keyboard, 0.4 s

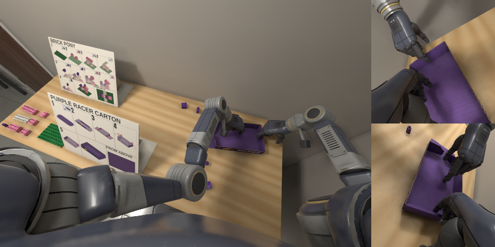R 403 656 296, 18 98 -7, -91 20 37, 48, tips 15 4 124, 15 89 125, 6 44 78, -10 40 66, -22 39 59. L 228 656 332, 0 100 0, -100 0 0, 54, tips 15 0 124, 15 -94 126, 6 -44 74, -10 -40 65, -22 -39 59. Base. Camera 1476, 0 86 51, 100 0 0

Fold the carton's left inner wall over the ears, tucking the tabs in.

R> a42 r29 w10 i2 q2 j6 z5 thumb -1 -3 0 index 0 4 0 middle 0 0 -3 L> a47 r37 w11 i3 q5 x18 thumb 0 -15 -14 index 0 14 -13
